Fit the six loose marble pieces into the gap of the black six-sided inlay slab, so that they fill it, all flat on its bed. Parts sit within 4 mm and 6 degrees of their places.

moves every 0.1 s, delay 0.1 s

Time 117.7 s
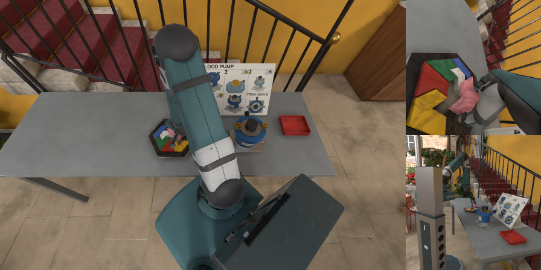C557 R464690380520595523426499567041t515508625i515584625m506545563e484552341 E459557

R498513494
hold
hold
hold
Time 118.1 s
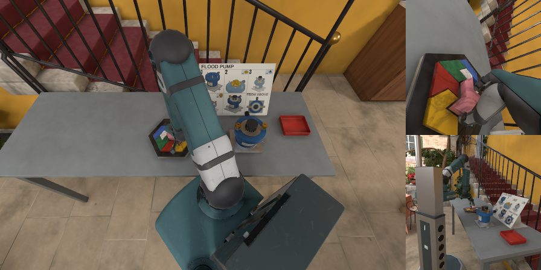C557 R463695378519595523425499566041t515508625i515584625m506545563e480556343 E459557

hold
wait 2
R499500500
hold
R499502500
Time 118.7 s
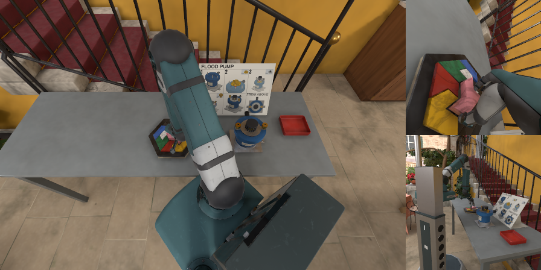C557 R463695378519596523425499566041t515508625i515584625m506545563e480556343 E459557

R500503500
R500503500
R500503500
R500504500
